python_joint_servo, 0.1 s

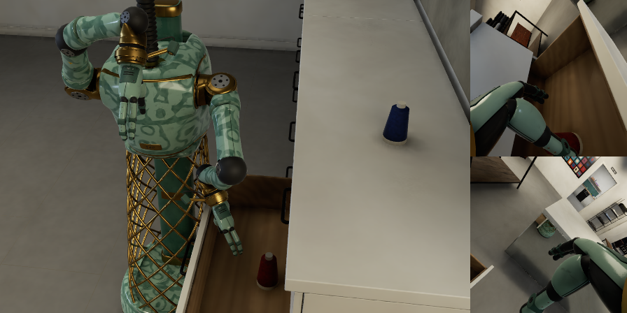R joints 144 -8 84 55 108 93 -118, 388 62 1077, 0 0 -100, 100 0 0, 81, tips 13 -10 103, 18 89 104, 3 90 105. L joints 69 16 20 127 26 99 -1, 207 225 594, -5 17 -98, -83 -55 -5, 81, tips 12 11 103, 18 -89 104, 3 -90 106. Torso joints 554. Camera 1272 376 1631, -81 -10 -57, -13 99 1
right.servo_j([2.506, -0.146, 1.466, 0.952, 1.888, 1.619, -2.052])
right.gripper.move(0.081)
right.move_thumb(0.013, -0.010, 0.103)
right.move_index(0.018, 0.089, 0.104)
right.move_middle(0.003, 0.090, 0.105)
left.servo_j([1.206, 0.272, 0.350, 2.223, 0.457, 1.728, -0.024])
left.gripper.move(0.081)
left.move_thumb(0.012, 0.011, 0.103)
left.move_index(0.018, -0.089, 0.104)
left.move_middle(0.003, -0.090, 0.106)
torso.move(0.554)

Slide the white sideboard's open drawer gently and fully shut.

right.servo_j([2.507, -0.148, 1.467, 0.952, 1.888, 1.619, -2.050])
left.servo_j([1.261, 0.115, 0.584, 2.142, 0.806, 1.732, -0.222])
left.move_thumb(0.012, 0.010, 0.103)
left.move_middle(0.003, -0.090, 0.105)
